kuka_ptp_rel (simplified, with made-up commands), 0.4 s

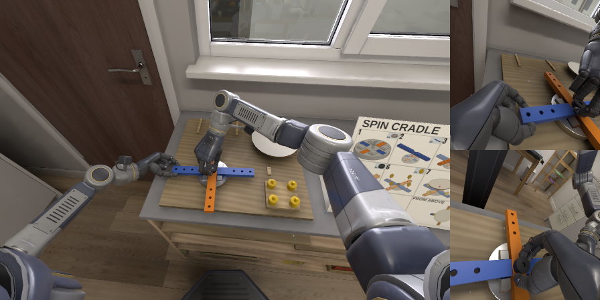R joints -2 77 -82 41 112 -94 -103, 482 48 68, 0 0 -100, -82 57 0, 28, tips 15 25 125, 24 69 125, 6 68 125, -10 40 66, -22 39 59. L joints 83 55 -102 92 107 -36 2, 485 187 48, -2 -80 -60, -100 3 0, 13, tips 16 -27 124, 16 -66 125, 6 -45 63, -10 -43 56, -22 -42 51. Torso joints 606. Base. Head 0 50. Camera 112 2 604, 65 0 -76, 0 -100 0

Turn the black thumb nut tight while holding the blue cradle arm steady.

R: PTP_REL {A1 -1.44, A2 0.31, A3 -0.35, A4 -2.18, A5 0.00, A6 -2.07, A7 -3.94}
R: GRIP(9.3)
R: SET_thumb({thumb_x 1.6, thumb_y 14.4, thumb_z -4.5})
R: SET_index({index_x -1.3, index_y -5.9, index_z -2.2})
R: SET_middle({middle_x 0.0, middle_y -4.7, middle_z -2.4})
R: SET_ring({ring_x 0.0, ring_y 0.5, ring_z -2.1})
R: SET_little({little_x 0.9, little_y 0.0, little_z -2.1})
L: PTP_REL {A1 -0.13, A2 0.04, A3 -0.20, A4 0.16, A5 -0.30, A6 0.33, A7 0.31}
L: GRIP(0.0)
SET_torso({t1 0.8})
